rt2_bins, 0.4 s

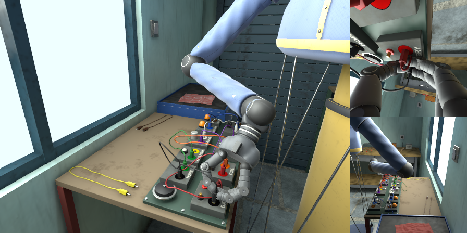R 443 141 52, 55 35 -76, -68 72 -16, 0, tips 0 -10 159, 15 -2 157, -15 18 162. Base. Camera 600 581 453, -10 -93 -36, -99 10 1

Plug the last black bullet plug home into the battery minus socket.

0 128 129 125 125 131 131 255 128 128 128 128 128 128 128 128 128 128 128 128
